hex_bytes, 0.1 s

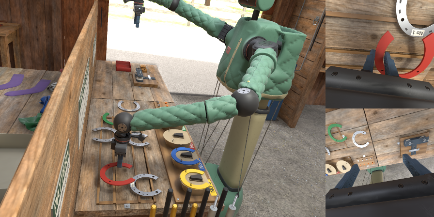R -135 294 1807, 0 100 0, -20 0 98, 110. L -81 761 934, 0 100 -1, 4 -1 -100, 23. Base. Camera 1664, 7 44 89, 99 -15 0

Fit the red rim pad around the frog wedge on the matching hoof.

7FA8017FD8008008000008F06F07AB800800800D79800800800
